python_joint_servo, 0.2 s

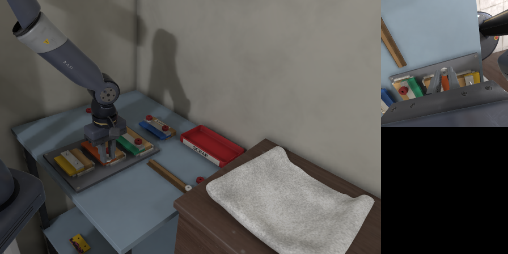R joints 47 24 115 -1 40 76, 275 -237 82, 0 -1 -100, -84 55 0, 19. Torso joints 531. Camera -380 -543 652, 84 9 -53, 17 -98 10
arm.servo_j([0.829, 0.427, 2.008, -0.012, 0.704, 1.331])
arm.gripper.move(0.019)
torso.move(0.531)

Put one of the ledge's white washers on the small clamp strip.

arm.servo_j([0.705, 0.350, 2.142, -0.005, 0.650, 1.448])
arm.gripper.move(0.000)
